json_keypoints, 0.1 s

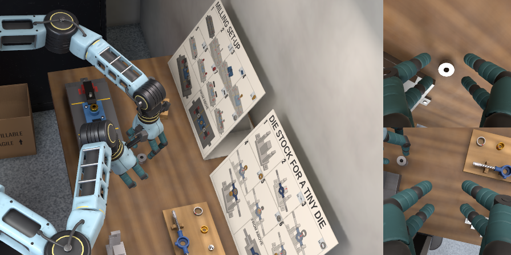R 463 -140 1036, 42 10 -90, 24 -97 0, 38, tips 19 -27 131, 19 27 131, -19 27 131, -19 -27 131. L 542 27 914, 0 1 -100, 58 -81 -1, 42, tips 19 29 131, 19 -29 131, -19 -29 131, -19 29 131. Base. Camera 224 -1083 2387, 24 60 -76, 96 -28 8
{"right": {"points": [413.3, -151.3, 1144.6, 456.4, -111.7, 1035.9, 469.9, -167.7, 1036.1], "thumb": [18.6, -27.0, 131.2], "index": [18.6, 26.8, 131.1], "middle": [-18.6, 26.6, 130.9], "ring": [-18.6, -26.8, 131.1]}, "left": {"points": [542.2, 26.3, 1033.6, 560.0, 2.3, 913.4, 524.1, 52.6, 913.9], "thumb": [18.6, 29.2, 130.6], "index": [18.6, -28.8, 130.9], "middle": [-18.6, -28.7, 130.9], "ring": [-18.6, 29.0, 130.8]}, "base": [0.0, 0.0, 0.000]}

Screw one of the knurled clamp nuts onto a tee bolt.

{"right": {"points": [413.1, -151.2, 1144.6, 456.2, -111.4, 1035.9, 469.9, -167.9, 1036.2], "thumb": [18.6, -27.4, 130.5], "index": [18.6, 27.1, 131.2], "middle": [-18.6, 27.4, 131.3], "ring": [-18.6, -27.1, 131.2]}, "left": {"points": [542.0, 26.6, 1029.9, 560.0, 2.6, 909.7, 524.0, 53.0, 910.2], "thumb": [18.6, 29.3, 130.6], "index": [18.6, -28.7, 131.0], "middle": [-18.6, -28.7, 131.0], "ring": [-18.6, 29.2, 130.9]}, "base": [-0.1, 0.2, 0.000]}
